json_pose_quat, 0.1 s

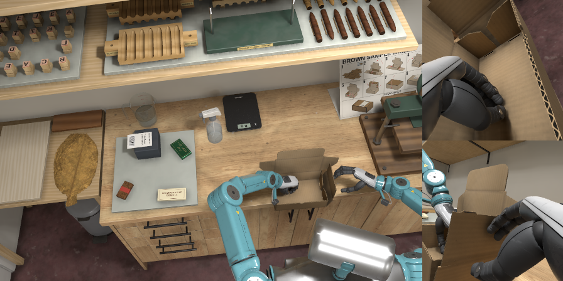R 478 -173 109, 4 80 -60, 70 41 59, 50, tips 15 14 124, 21 81 125, 4 79 125. L 507 26 16, 1 -3 -100, -33 94 -3, 3, tips 16 -39 123, 21 -56 124, 5 -58 125. Base. Camera -240 290 1676, 54 2 -84, -8 -99 -8
{"right": {"position": [0.478, -0.173, 0.109], "rotation": [0.149, -0.345, -0.826, -0.419], "gripper": 0.050, "thumb": [0.015, 0.014, 0.124], "index": [0.021, 0.081, 0.125], "middle": [0.004, 0.079, 0.125]}, "left": {"position": [0.507, 0.026, 0.016], "rotation": [0.004, -0.168, 0.986, -0.016], "gripper": 0.003, "thumb": [0.016, -0.039, 0.123], "index": [0.021, -0.056, 0.124], "middle": [0.005, -0.058, 0.125]}, "base": [0.000, 0.000, 0.000]}

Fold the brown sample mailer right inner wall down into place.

{"right": {"position": [0.481, -0.159, 0.106], "rotation": [0.101, -0.286, -0.857, -0.417], "gripper": 0.054, "thumb": [0.015, 0.013, 0.124], "index": [0.021, 0.083, 0.125], "middle": [0.004, 0.081, 0.125]}, "left": {"position": [0.506, 0.026, 0.005], "rotation": [0.003, -0.165, 0.986, -0.016], "gripper": 0.006, "thumb": [0.016, -0.036, 0.124], "index": [0.021, -0.057, 0.124], "middle": [0.004, -0.058, 0.125]}}
